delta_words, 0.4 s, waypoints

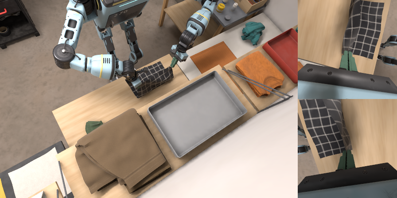R 48 1106 502, 30 95 -2, 52 -19 -83, 2. L 272 1096 659, -23 90 -36, -53 20 83, 1. Base. Camera 1988, 10 93 35, 99 -10 0

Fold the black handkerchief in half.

R left 31 down 22 away 43 tipnear 8 tipright 3 close 2 L left 32 down 23 away 44 tipnear 6 tipright 6 B500500500
